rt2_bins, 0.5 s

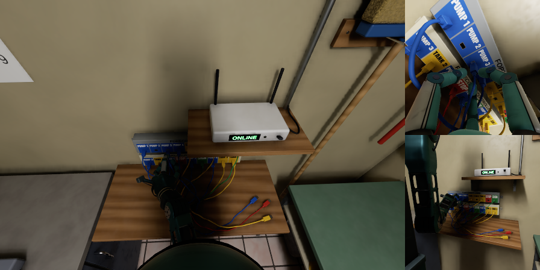R 544 137 1056, 100 1 -9, 5 -87 50, 26, tips 0 -21 153, 19 11 153, -19 11 152. Base. Camera 110 -2 1678, 68 -2 -73, -3 -100 0

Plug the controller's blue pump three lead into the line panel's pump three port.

0 129 127 128 128 128 128 229 128 132 128 124 126 128 132 126 128 128 128 128
